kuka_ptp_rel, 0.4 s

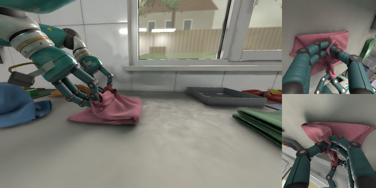R joints 137 -9 -94 55 92 -103 5, 432 170 846, 32 -47 -82, 18 88 -43, 0, tips 0 -9 143, 12 7 144, -12 7 144. L joints 86 71 -49 91 -68 74 -55, 559 180 848, -1 -56 -83, 0 -83 56, 0, tips 0 9 143, 12 -8 144, -12 -8 144. Torso joints 363. Base. Head 5 15. Camera 185 8 933, 96 9 -26, 9 -100 0

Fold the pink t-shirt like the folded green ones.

R: PTP_REL {A1 -1.58, A2 -1.50, A3 -0.97, A4 -1.72, A5 -1.12, A6 0.84, A7 -0.07}
L: PTP_REL {A1 -1.77, A2 -0.30, A3 -0.11, A4 -0.73, A5 -0.09, A6 -1.19, A7 -1.82}
